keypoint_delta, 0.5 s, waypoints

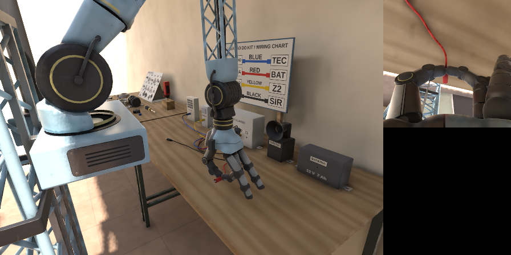R 81 399 605, -1 100 -4, 73 -2 -68, 0, tips 0 -14 158, 30 115 165, 0 7 160, -30 110 168. Camera 451, -2 34 94, 100 5 0

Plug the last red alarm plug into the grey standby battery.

R535487492511500502520499520t500507496i500501499m500489493r500501500
